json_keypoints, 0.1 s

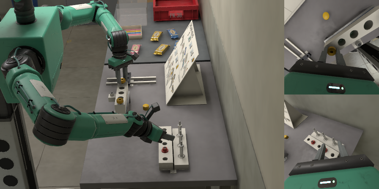R 575 -238 158, 62 51 -60, 64 -77 0, 42. L 379 250 138, 0 0 -100, -73 -68 0, 28. Base. Camera 558 -1699 1195, -4 86 -51, 100 2 -5
{"right": {"points": [500.7, -299.1, 230.7, 555.0, -214.4, 158.3, 594.3, -262.2, 158.3]}, "left": {"points": [378.7, 250.3, 258.0, 361.6, 233.6, 138.0, 396.4, 266.2, 138.0]}, "base": [0.0, 0.0, 0.000]}

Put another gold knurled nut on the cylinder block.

{"right": {"points": [500.8, -299.1, 230.6, 555.0, -214.3, 158.3, 594.4, -262.2, 158.2]}, "left": {"points": [379.3, 250.6, 257.6, 361.1, 245.0, 137.6, 397.4, 255.5, 137.6]}, "base": [-0.1, 0.0, 0.000]}
